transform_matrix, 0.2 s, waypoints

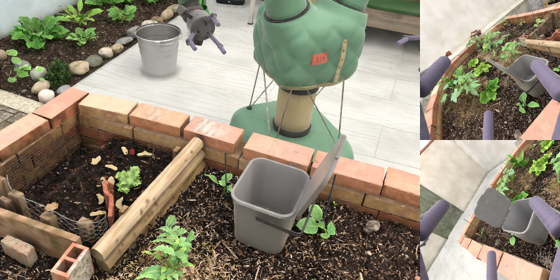R 222 -474 477, 100 0 -7, -2 -96 -26, 102. L 512 25 518, 29 -95 -7, -96 -29 -5, 102. Camera 1373 -901 1034, -75 28 -60, 33 94 3
right matrix: 0.069 -0.020 0.997 0.222 -0.263 -0.965 -0.001 -0.474 0.962 -0.263 -0.072 0.477; gripper: 0.102
left matrix: -0.024 -0.957 0.289 0.512 -0.082 -0.286 -0.955 0.025 0.996 -0.046 -0.072 0.518; gripper: 0.102

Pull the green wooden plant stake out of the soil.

right matrix: 0.510 0.008 0.860 0.285 0.111 -0.992 -0.056 -0.483 0.853 0.124 -0.507 0.424; gripper: 0.063
left matrix: -0.024 -0.957 0.289 0.512 -0.081 -0.286 -0.955 0.025 0.996 -0.047 -0.071 0.518
